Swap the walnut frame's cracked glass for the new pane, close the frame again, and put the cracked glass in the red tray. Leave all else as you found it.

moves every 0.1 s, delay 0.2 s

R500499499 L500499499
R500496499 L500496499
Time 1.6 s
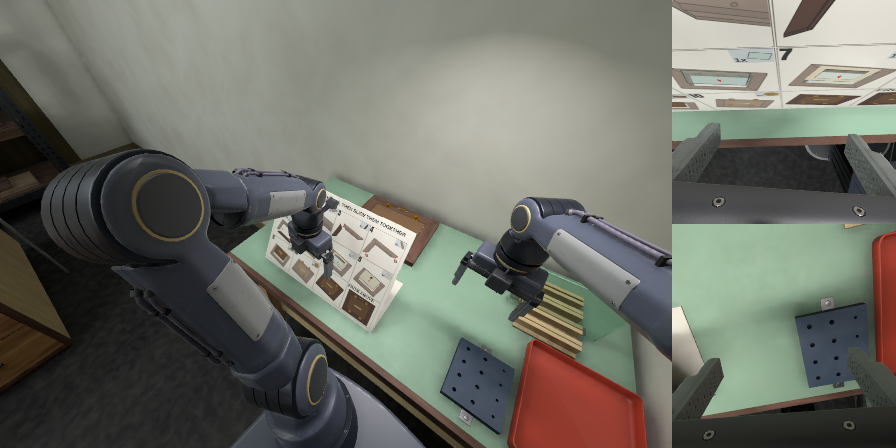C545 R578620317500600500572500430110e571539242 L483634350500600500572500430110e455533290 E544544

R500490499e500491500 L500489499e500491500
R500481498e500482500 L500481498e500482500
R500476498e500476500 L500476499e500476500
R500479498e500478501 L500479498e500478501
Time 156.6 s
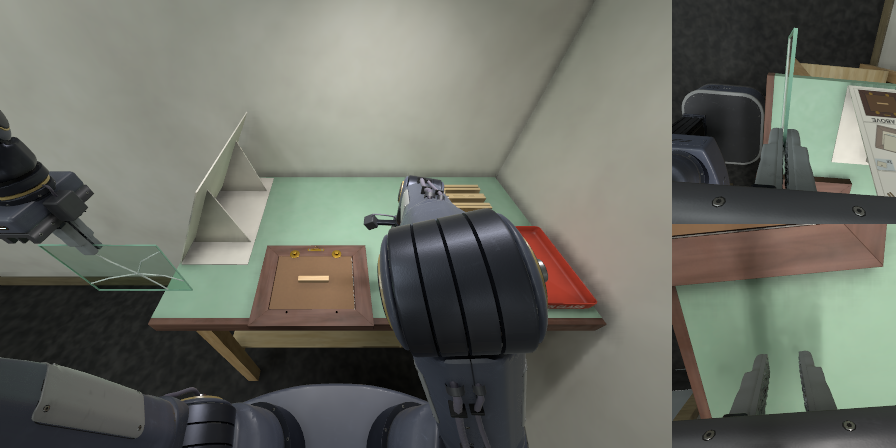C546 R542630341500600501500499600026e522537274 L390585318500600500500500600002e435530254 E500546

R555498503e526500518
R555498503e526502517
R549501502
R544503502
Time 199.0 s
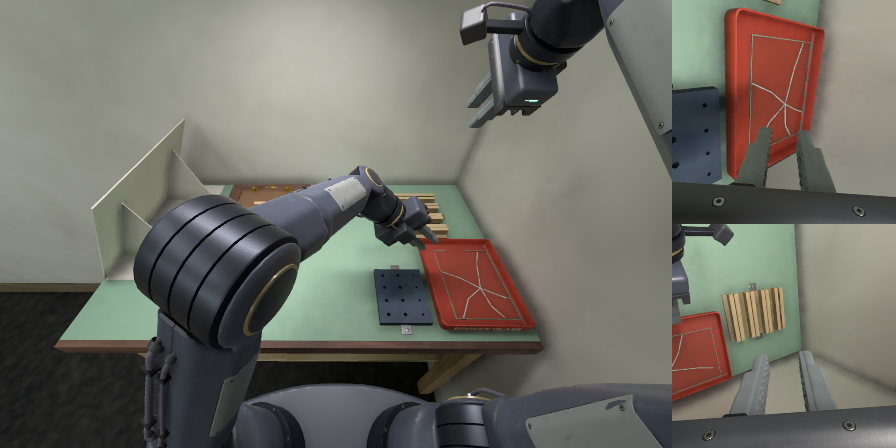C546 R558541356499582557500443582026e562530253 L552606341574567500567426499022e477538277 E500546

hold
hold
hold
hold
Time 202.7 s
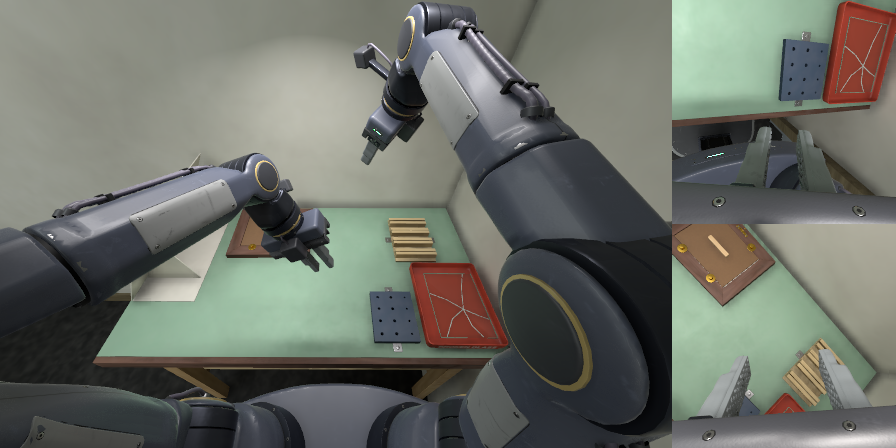C546 R517564368484587547563473572060e538530264 L490603321541591500591459499022e437529252 E500546

R461520509496513514500e477507511 L443501480500500512500
R461520510496514514500 L442501481501500513500
R463520510496514514500 L443500480501499513500
R463520509496514514500 L443500479500499513500e462532486
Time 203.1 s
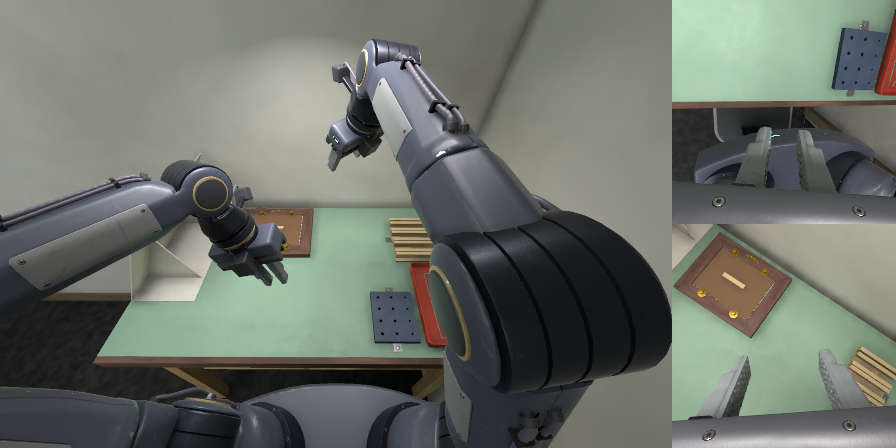C546 R502574372477586545580491559060e528533268 L468604313527596500596473499022e405541253 E500546

R463520510495514514500 L442500478500500513500e467531484
R461521510495514514500 L442500479500500513500e473530481
R461521511496514514500 L444499480499500512500e479527479
R461521510496514515500 L462499485499500509500e487518486
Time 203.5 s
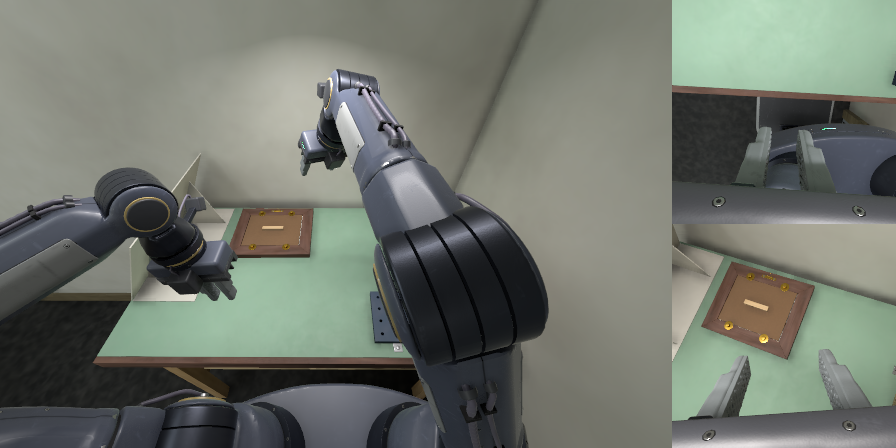C546 R486582377470584545590510541060e520537273 L444604305510599501599490499022e388555248 E500546

R463520511496514515500
R464519511496514514500
R463520511496514514500
R461520511496514514500
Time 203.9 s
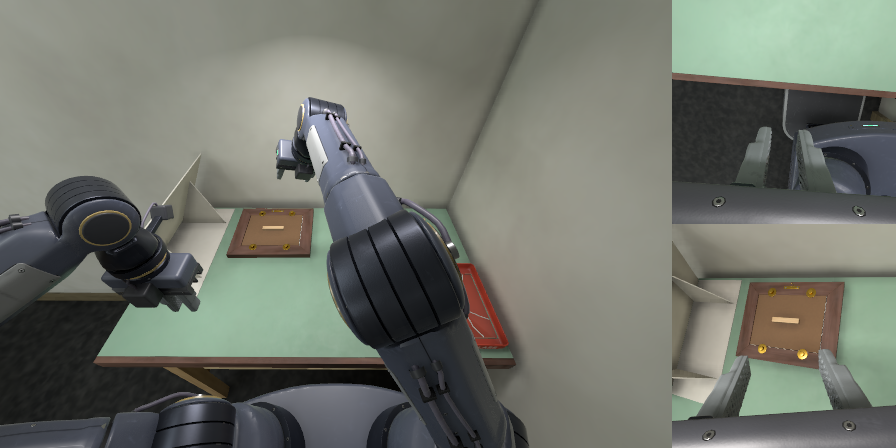C546 R470591382463580547593531521060e511543278 L431604301501600500600499500022e382563242 E500546

R463519510496513514500e478520510 L500499498
R477512506498509509500
R492504502
R500499499500500501500
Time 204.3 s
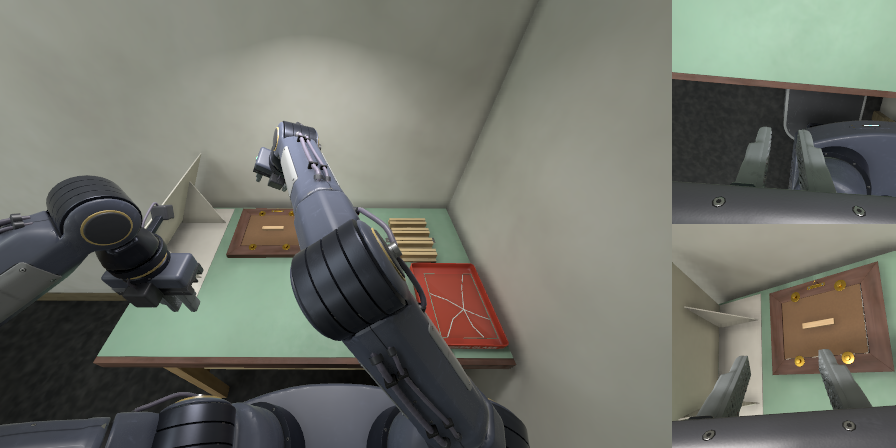C546 R454600386457576549587549501060e503550282 L431604301501600500600499500022e382563242 E500546

hold
R502499499
hold
hold
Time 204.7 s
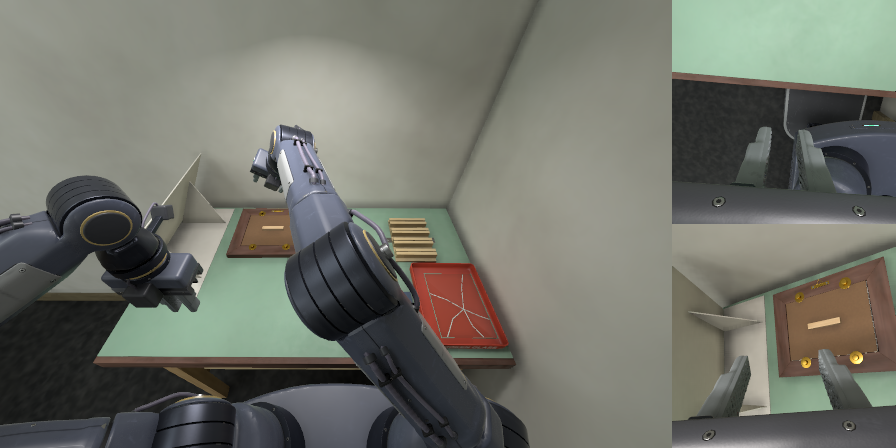C546 R453600387457575550587550500060e501552282 L431604301500600500600500500022e382563242 E500546

L502499499
R502498499 L503499499
hold
hold
hold
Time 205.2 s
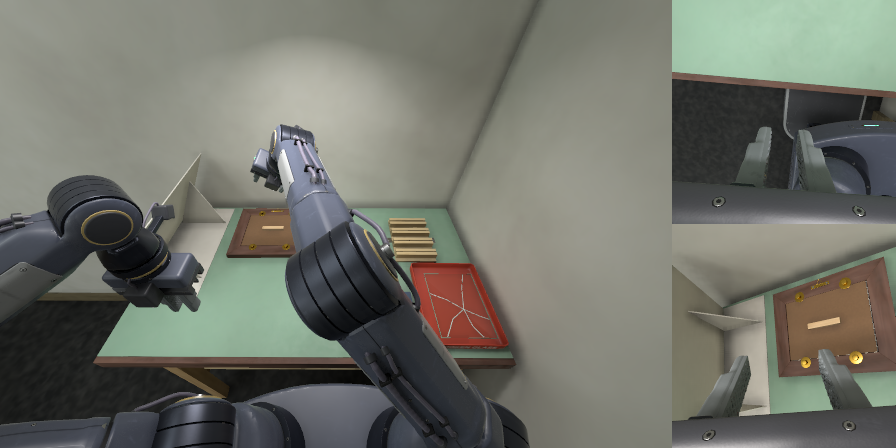C546 R453600387457575550587550500060e501552282 L432604301501600500600499500022e382562242 E500546

hold
B500506500
B499516500
L499500499 B498530499
B498542499
